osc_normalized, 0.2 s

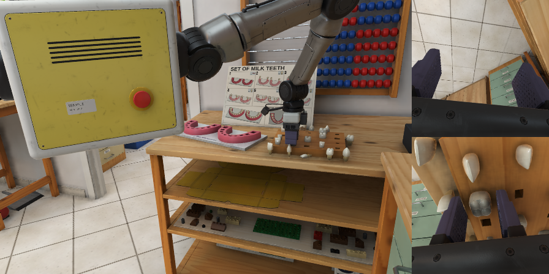R 150 -605 832, 0 0 -100, 73 -68 0, 41. L 449 15 1140, 0 0 -100, 0 -100 0, 94. Base. Camera -673 18 1196, 89 -32 -32, -36 -93 -6

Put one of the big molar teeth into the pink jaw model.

[-0.004, -0.006, -0.045, 0.000, 0.000, 0.000, 0.14, 0.000, 0.000, 0.000, 0.000, 0.000, 0.000, -1.00, 0.000, 0.000, 0.000]
